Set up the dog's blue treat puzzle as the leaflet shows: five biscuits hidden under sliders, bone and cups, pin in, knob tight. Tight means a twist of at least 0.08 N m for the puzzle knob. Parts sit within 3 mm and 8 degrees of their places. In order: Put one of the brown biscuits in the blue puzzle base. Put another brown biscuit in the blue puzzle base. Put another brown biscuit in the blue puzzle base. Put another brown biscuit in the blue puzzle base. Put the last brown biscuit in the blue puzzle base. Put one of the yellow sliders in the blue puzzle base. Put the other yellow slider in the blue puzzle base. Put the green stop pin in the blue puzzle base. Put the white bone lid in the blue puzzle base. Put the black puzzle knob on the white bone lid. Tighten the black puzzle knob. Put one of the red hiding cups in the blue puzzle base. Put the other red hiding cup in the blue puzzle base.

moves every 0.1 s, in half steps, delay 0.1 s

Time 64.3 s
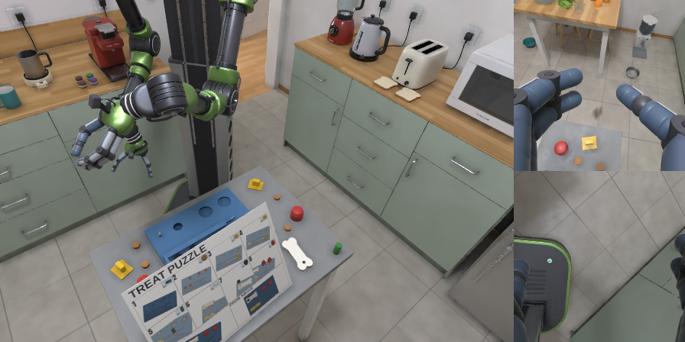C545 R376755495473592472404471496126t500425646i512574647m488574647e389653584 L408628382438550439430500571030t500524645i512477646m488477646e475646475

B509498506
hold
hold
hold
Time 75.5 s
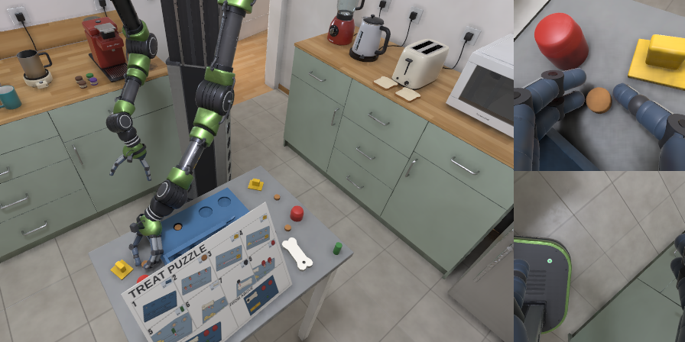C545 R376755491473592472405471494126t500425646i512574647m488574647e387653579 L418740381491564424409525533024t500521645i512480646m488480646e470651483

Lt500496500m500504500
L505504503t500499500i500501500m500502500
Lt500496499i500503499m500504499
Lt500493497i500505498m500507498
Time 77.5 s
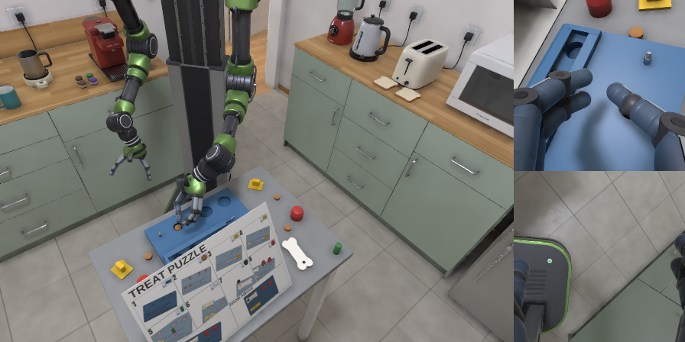C545 R376755491473592472405471494126t500425646i512574647m488574647e387653578 L447722411473564428419525553013t500515645i512485647m488485647e489662524

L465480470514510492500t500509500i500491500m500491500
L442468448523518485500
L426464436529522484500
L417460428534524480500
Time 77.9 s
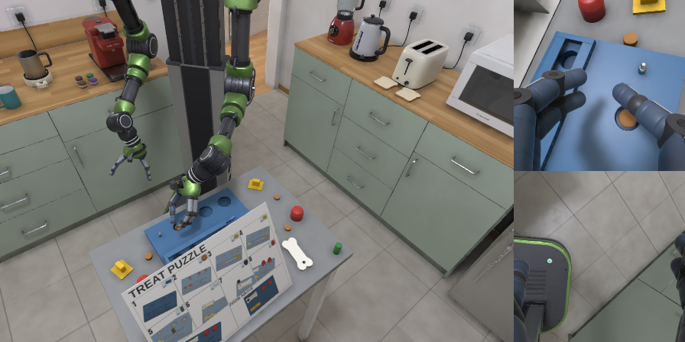C545 R376755491473592472405471494126t500425646i512574647m488574647e387653578 L442720407472570434423524558026t500522646i512479647m488479647e488661517

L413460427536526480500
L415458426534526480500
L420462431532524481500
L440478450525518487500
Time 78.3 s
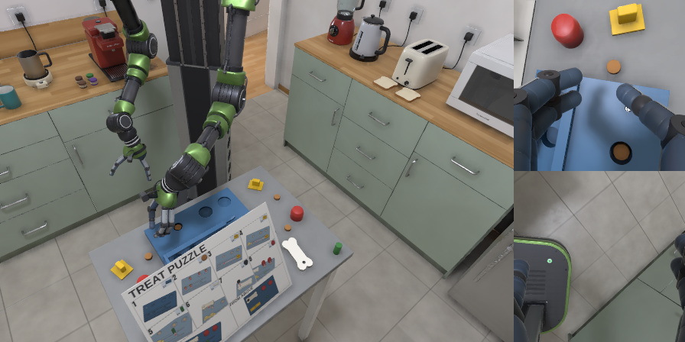C545 R376755491473592472405471494126t500425646i512574647m488574647e387653579 L428714395473584453435520573031t500524646i512476647m488477647e479656491

L463496471516510491500
L484506488
L495504497
L501500502500502500500
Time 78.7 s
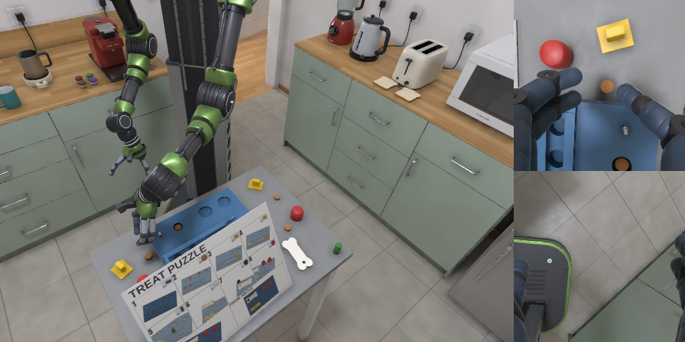C545 R376755491474592472405471494126t500425646i512574647m488574647e387653579 L420712388476591465442515580031t500524646i512476647m488477647e472647474

L501500504
hold
hold
R500504500 L500502500
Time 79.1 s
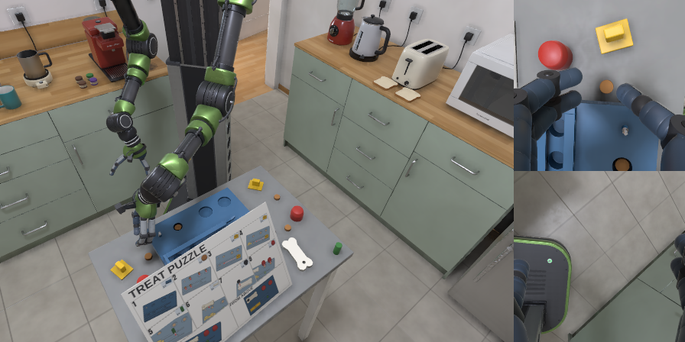C545 R376755491473592472405471494126t500425646i512574647m488574647e387653579 L419713388475591466443515581031t500524646i512476647m488477647e472646474

R501514502e499516498 L501514502e499514498
R501532502e500534500 L501532502e499532498
R501550502e499550498 L501550502e499548498
R501564502e498558494 L501562502e499552496
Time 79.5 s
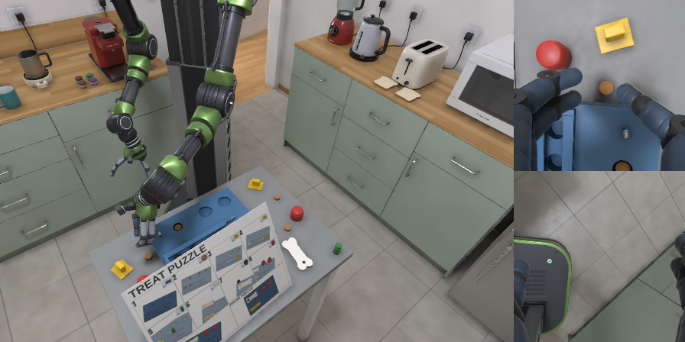C545 R376758491473592472405471494126t500425646i512574647m488574647e387658578 L419716388475591466443515581031t500524646i512476647m488477647e472650474

R501564502e498558494 L501562502e499552496
R500556500e499554498 L501556502e499552498
R500552500e499554498 L501552502e499552498
R501550502e500552500 L501550502e499552498
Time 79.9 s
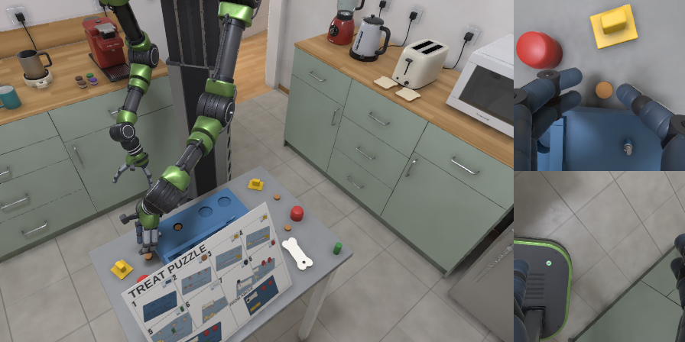C545 R376768491473592472405471494126t500425646i512574647m488574647e387665578 L419726388475591466443515581031t500524646i512476647m488477647e472657473

R501548502e501552502 L501548502e499552498
R501538502e500550506 L501536502e500554500
L501520502
hold
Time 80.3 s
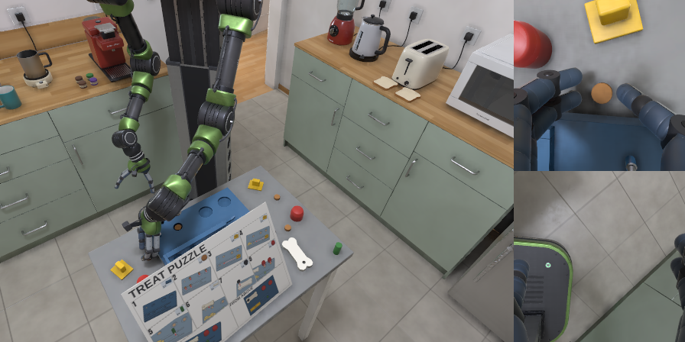C545 R376776491473592472405471494126t500425646i512574647m488574647e387674578 L419734388475591466443515581031t500524646i512476647m488477647e472666474

hold
hold
L503512503
L503524503
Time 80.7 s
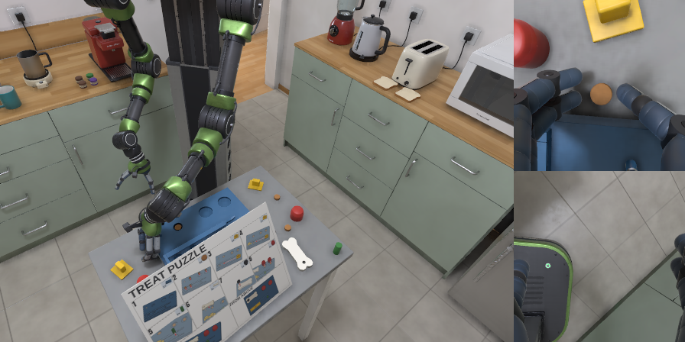C545 R376777491473592472405471494126t500425646i512574647m488574647e387676579 L419735388475591465443515581031t500524646i512476647m488477647e472668474

L502530501
L502528501t500496500i500504500m500505500
L502518501t500495500i500505500
L501510502t500495500i500505500m500505500
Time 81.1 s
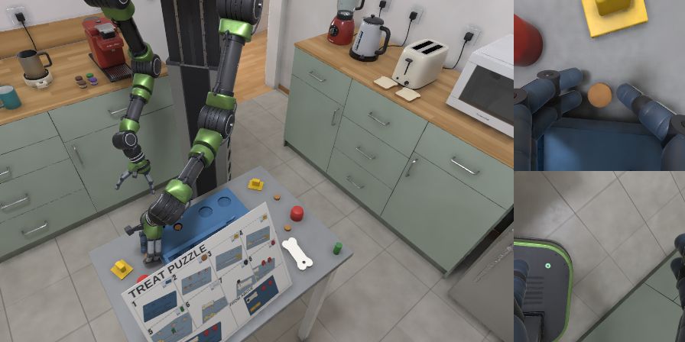C545 R376777491473592472405471494126t500425646i512574647m488574647e387676579 L420739388475591466443515581030t500524646i512477647m488477647e472668473

Lt500495500i500505500m500506500
Lt500496500i500505500
R502500499 Lt500499500i500501500m500501500
Lt500497499i500503499m500504499
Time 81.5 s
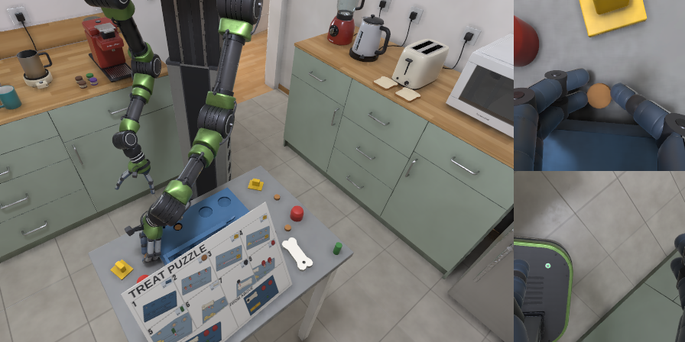C545 R376777491473592472405471494126t500425646i512574647m488574647e387676578 L419740389475591466443515581018t500518645i512483647m488483647e471667473

L504506501499498498500t500493497i500505497m500506497
Lt500491497i500506498m500507497
Li500505498m500508497
hold
